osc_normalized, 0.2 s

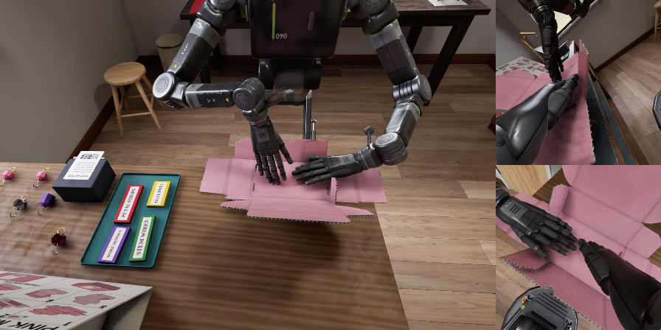R 370 -39 822, -43 32 -84, 90 12 -42, 29, tips 55 104 74, 27 143 97, 4 153 102, -17 145 98, -40 121 87. L 422 101 745, 2 -32 -95, -6 94 -33, 28, tips 55 -104 74, 26 -139 102, 5 -154 102, -18 -145 98, -40 -122 86. Base. Camera 1007 -70 1454, -67 -8 -74, -7 100 -4

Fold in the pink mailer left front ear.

[0.000, 0.000, 0.000, 0.000, 0.000, 0.000, 0.71, 0.000, 0.000, 0.000, 0.000, 0.000, 0.000, 0.000, 0.000, 0.000, 0.000, 0.000, 0.000, 0.000, 0.000, 0.000, 0.002, 0.000, -0.001, 0.000, 0.000, 0.000, 0.38, -0.007, -0.002, 0.000, 0.005, -0.013, -0.013, 0.000, 0.000, 0.000, 0.000, 0.000, 0.000, 0.000, 0.000, 0.000, 0.000, 0.000, 0.000]
